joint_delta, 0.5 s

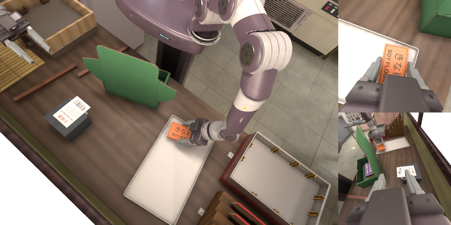R joints 23 47 15 75 -126 -84 39, 505 -182 254, 0 88 -48, 100 0 0, 56. L joints 46 50 29 88 -134 -43 17, 361 340 42, 15 -56 -82, -96 -27 0, 70. Torso joints 808. Base. Camera 661 353 795, -41 -14 -90, -56 82 13

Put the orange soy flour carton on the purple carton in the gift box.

L560311548693489527433498 B500500500
